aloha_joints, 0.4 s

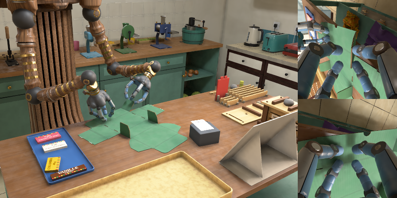R joints 44 11 -61 115 33 -110 -15, 537 -51 27, 0 36 -93, 70 67 26, 33, tips 0 -25 177, 27 0 179, 0 27 179, -26 -1 178. L joints 87 19 -82 108 75 -101 -28, 532 171 66, 0 -80 -60, -71 42 -56, 37, tips 0 29 179, 27 0 179, 0 -28 178, -28 0 179. Torso joints 368. Base. Camera 1764 -1063 807, -61 69 -39, 75 67 2
[1.525, 0.331, -1.431, 1.884, 1.301, -1.756, -0.490, 0.19, 0.000, 0.029, 0.179, 0.027, 0.000, 0.179, 0.000, -0.028, 0.178, -0.028, 0.000, 0.179, 0.766, 0.196, -1.059, 2.000, 0.567, -1.921, -0.260, 0.17, 0.000, -0.025, 0.177, 0.027, 0.000, 0.179, 0.000, 0.027, 0.179, -0.026, -0.001, 0.178, 0.368, 0.000, 0.000, 0.000]

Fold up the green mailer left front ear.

[1.472, 0.305, -1.429, 1.947, 1.276, -1.735, -0.406, 0.18, 0.000, 0.027, 0.178, 0.028, 0.000, 0.178, 0.000, -0.028, 0.178, -0.027, -0.001, 0.178, 0.779, 0.176, -1.060, 1.983, 0.557, -1.901, -0.283, 0.28, 0.000, -0.048, 0.185, 0.028, 0.000, 0.179, 0.000, 0.028, 0.179, -0.042, -0.006, 0.184, 0.367, 0.000, 0.000, 0.000]
